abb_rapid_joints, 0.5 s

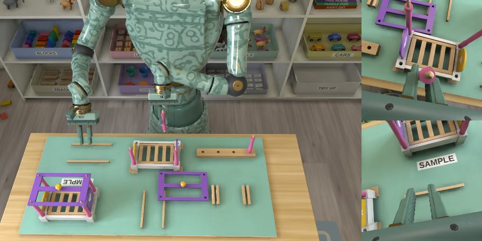R joints 15 30 -15 108 50 -87 -140, 510 -280 150, 57 9 -82, 14 -99 -1, 23. L joints 45 12 -79 114 62 -139 -38, 386 11 174, 55 8 -83, 15 -99 0, 13. Torso joints 382. Base. Camera 1188 224 1273, -59 -11 -80, -15 99 -2
T_ROB_R: MoveAbsJ [14.6,30.4,-15.1,108.3,50.3,-86.9,-139.9], vmax, fine, tool0;
T_ROB_R: g_MoveTo 22.6;
T_ROB_L: MoveAbsJ [45.0,11.6,-79.3,114.2,61.7,-139.4,-37.8], vmax, fine, tool0;
T_ROB_L: g_MoveTo 12.7;
Set_torso [382.3];
Set_base [0.0,0.0,0.0];

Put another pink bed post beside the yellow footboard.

T_ROB_R: MoveAbsJ [14.6,30.4,-15.1,108.3,50.4,-86.9,-139.9], vmax, fine, tool0;
T_ROB_L: MoveAbsJ [51.2,-5.9,-84.4,87.3,53.4,-122.1,-45.7], vmax, fine, tool0;
T_ROB_L: g_MoveTo 0.4;
Set_base [0.2,-0.1,0.0];
